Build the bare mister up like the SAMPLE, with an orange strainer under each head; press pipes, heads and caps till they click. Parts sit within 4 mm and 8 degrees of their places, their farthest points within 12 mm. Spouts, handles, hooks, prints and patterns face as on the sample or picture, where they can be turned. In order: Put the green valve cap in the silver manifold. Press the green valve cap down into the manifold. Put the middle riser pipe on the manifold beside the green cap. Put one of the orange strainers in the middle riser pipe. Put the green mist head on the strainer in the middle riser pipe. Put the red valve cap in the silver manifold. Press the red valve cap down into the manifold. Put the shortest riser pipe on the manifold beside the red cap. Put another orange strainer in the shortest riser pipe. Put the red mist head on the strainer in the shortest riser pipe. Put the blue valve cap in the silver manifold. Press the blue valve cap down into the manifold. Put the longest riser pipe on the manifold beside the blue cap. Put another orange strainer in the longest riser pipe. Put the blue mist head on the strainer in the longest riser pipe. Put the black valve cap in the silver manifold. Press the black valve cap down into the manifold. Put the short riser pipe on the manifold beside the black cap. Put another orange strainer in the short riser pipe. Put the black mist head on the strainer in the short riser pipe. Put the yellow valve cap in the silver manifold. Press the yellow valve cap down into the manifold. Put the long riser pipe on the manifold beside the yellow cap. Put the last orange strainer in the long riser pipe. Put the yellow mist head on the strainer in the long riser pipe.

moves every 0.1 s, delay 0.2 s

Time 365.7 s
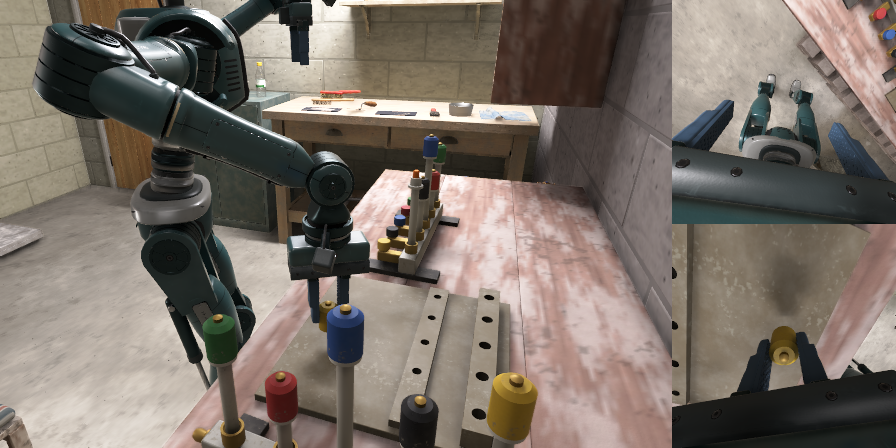C524 R495601391500600500402500483029e427515379 L475523542500600500524500403110e455482613

R528467539
R527468540
R527467540
R527467540
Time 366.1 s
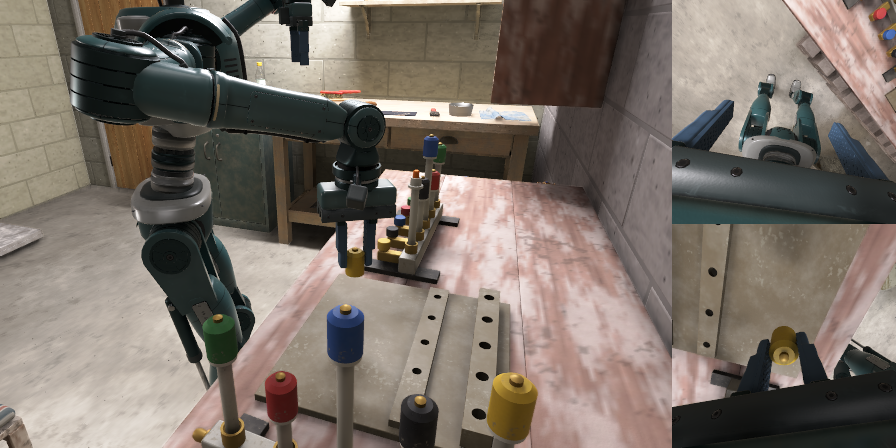C524 R505587406500600500402500482029e437517379 L475523541500600500524500403110e455482613

R527467539
R526468538
R526468539
R527468539
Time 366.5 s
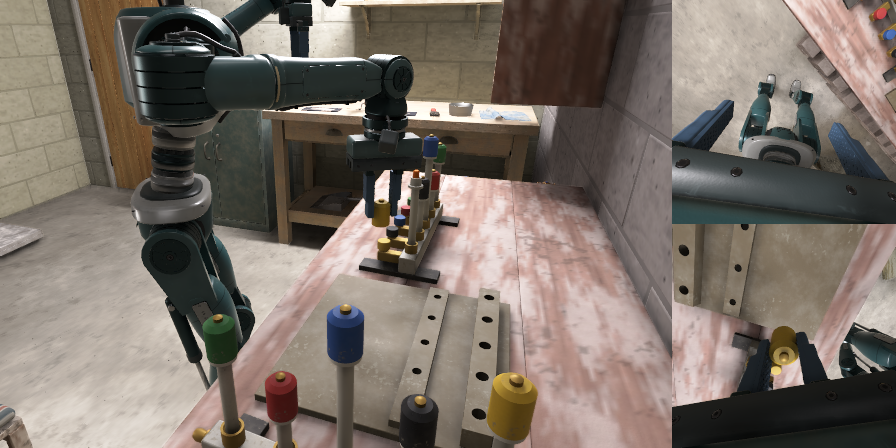C524 R517573422500600500402500482029e454519382 L475523542500600500524500403110e455482613

R527469540
R526472538
R521482531
R515491522
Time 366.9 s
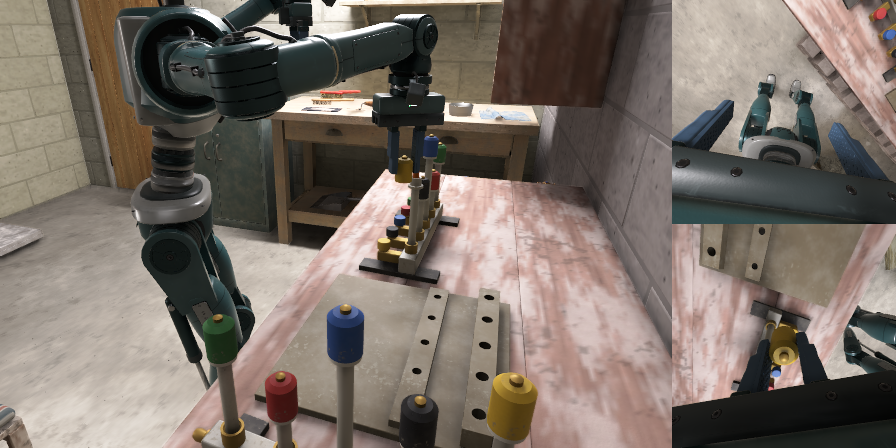C524 R528559439499600500402499482029e472518390 L475523542500600500524500403110e455482613

R507498511
hold
hold
hold
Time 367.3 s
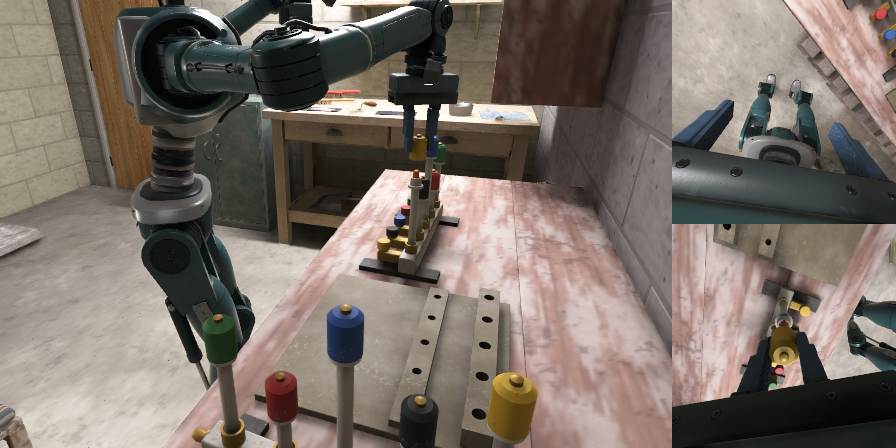C524 R534554449499600500402499482029e482516397 L475523542500600500524500403110e455482613

hold
R500511499
R500521498
R499523498
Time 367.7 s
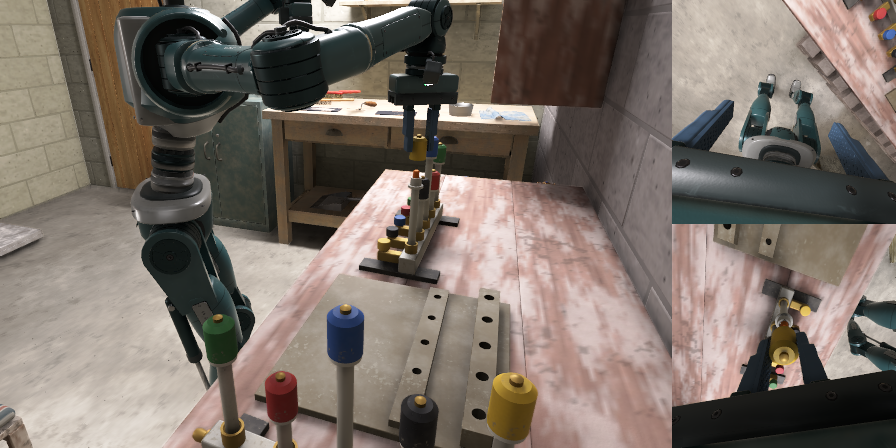C524 R534554449500600500402500482029e482516397 L475523542500600500524500403110e455482613

R500518499
R500515500
R500514501
R499513500
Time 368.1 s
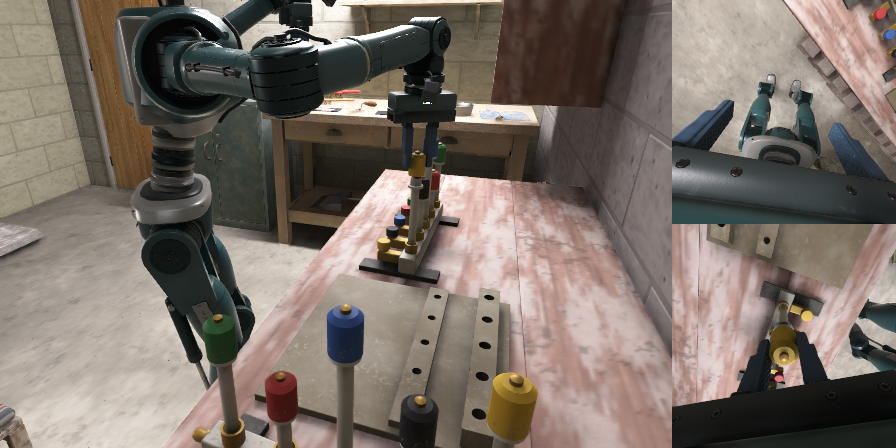C524 R534562448500600500402500482029e481519396 L475523542500600500524500403110e455482613

R498516499
R498519499
R497523498
R497523498
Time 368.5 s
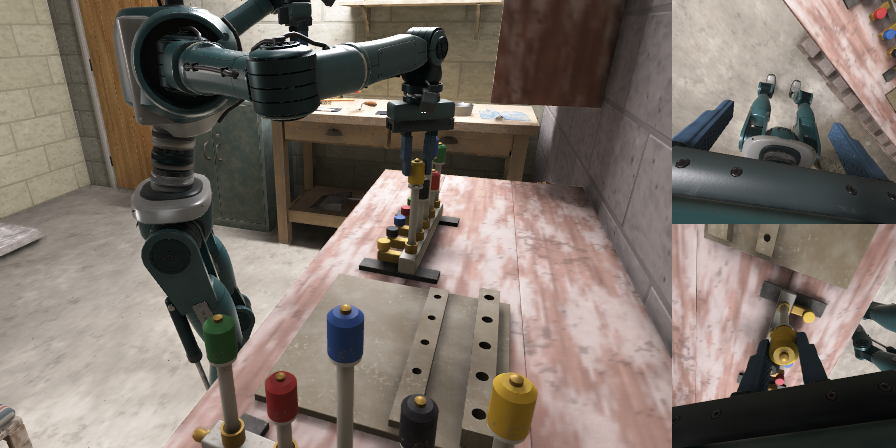C524 R534565448501600500402501482029e480520396 L475523542501600500524500403110e455482613

hold
hold
hold
R499510499e502499501
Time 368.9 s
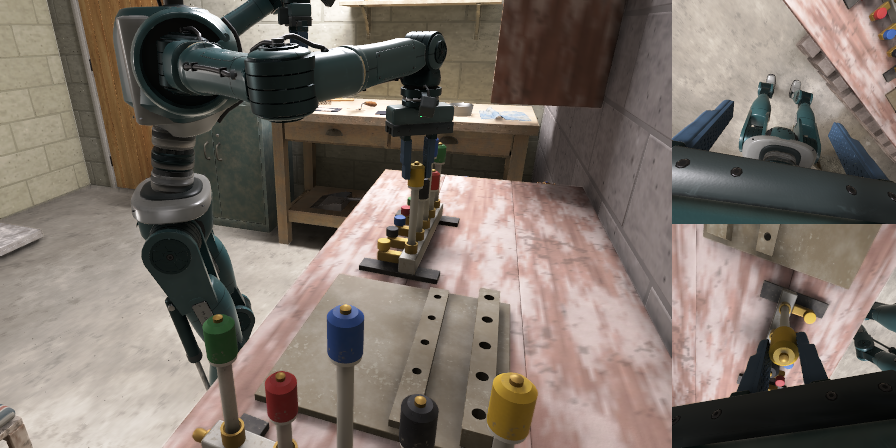C524 R534567448502600501402502482029e480520396 L475524542501600500524500403110e456482613

R500503499499500503513e503497502
R499501499e502498501
hold
hold
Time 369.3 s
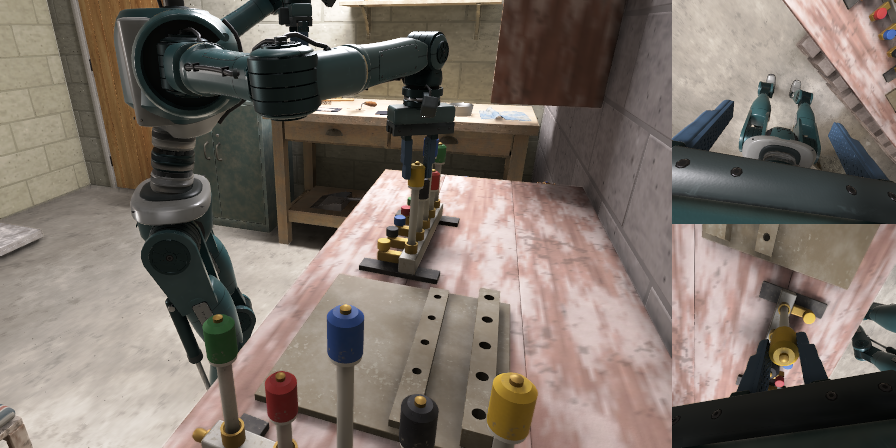C524 R534567448500600500402500482034e480520396 L475524542500600500524500403110e455482613

R500497501500500500508
R501489500
R501478500
R499471498
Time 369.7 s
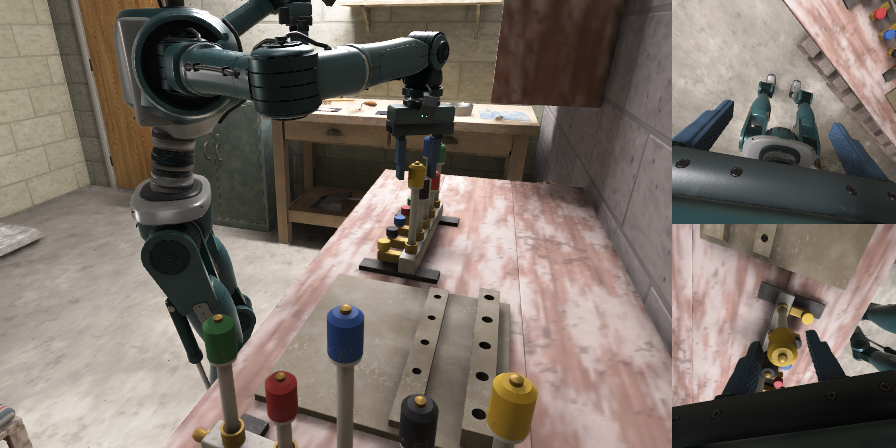C524 R534567448499600500402499482050e481519396 L475523542500600500524500403110e455482613

R496470494
R490474482
R483479471500500500540
R478485464500500500540
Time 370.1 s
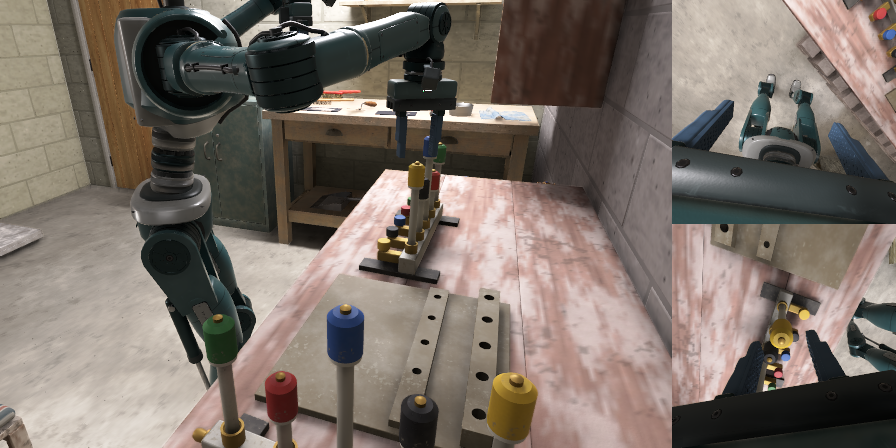C524 R533555446499600500402499482050e481517396 L475523542500600500524500403110e455482613

R478491465500500500540
R482499472500500500540
R489505481500500500540
R494505490
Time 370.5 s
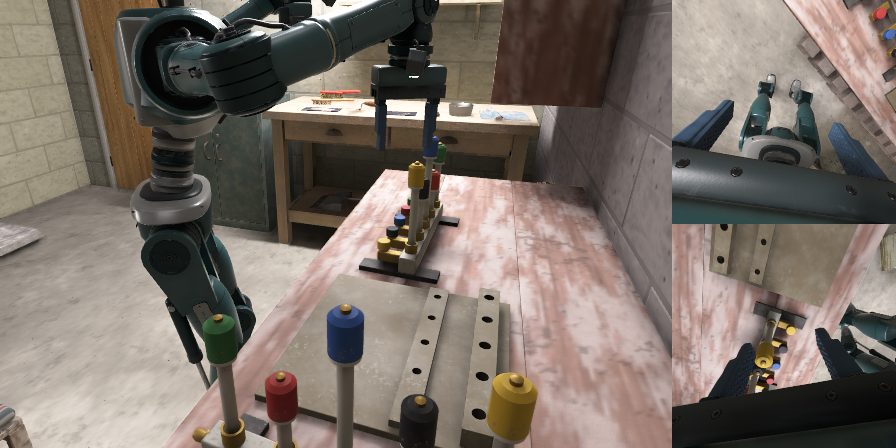C524 R524549432500600500402500482075e469516388 L475523541500600500524500403110e455482613

R498502497
hold
hold
hold
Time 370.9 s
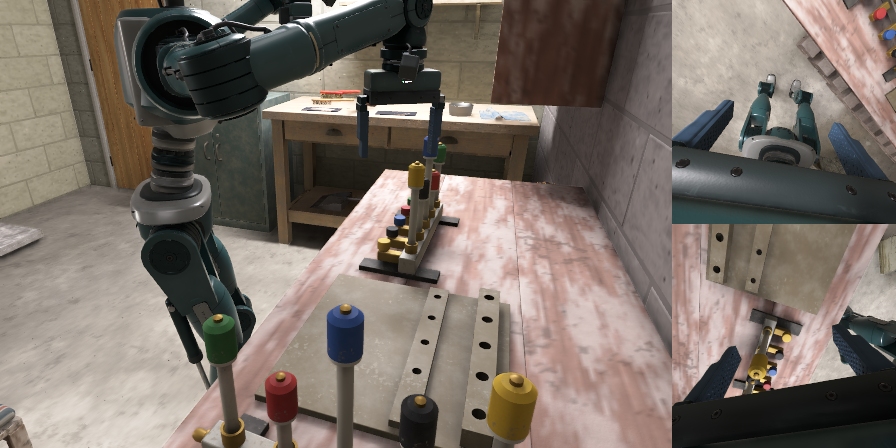C524 R522551429500600500402500482110e464517386 L475523542500600500524500403110e455482613

hold
hold
hold
hold
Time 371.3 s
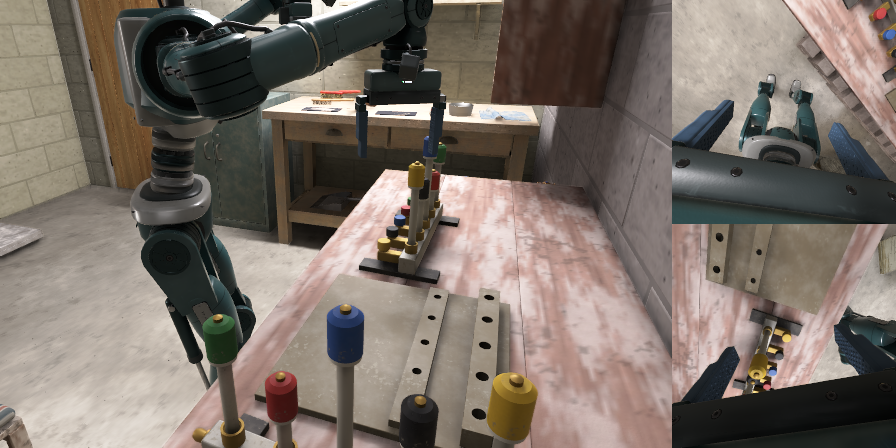C524 R522551429500600500402500482110e464517386 L475523542500600500524500403110e455482613

hold
hold
hold
hold
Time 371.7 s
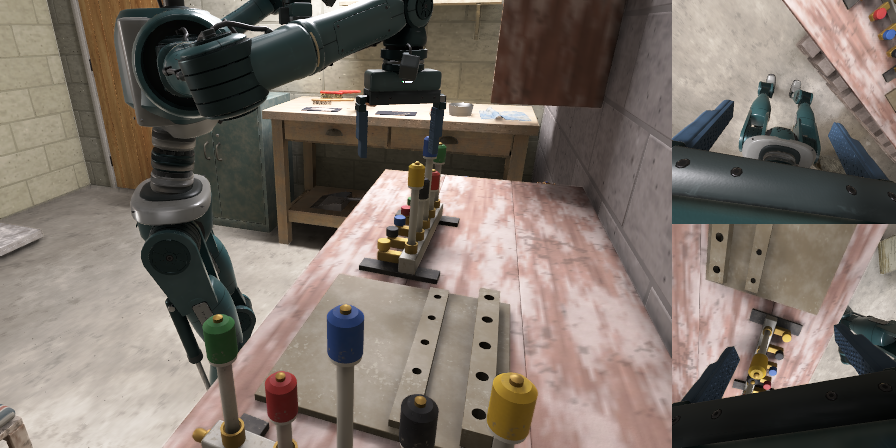C524 R522551429500600500402500482110e464517386 L475523542500600500524500403110e455482613

done
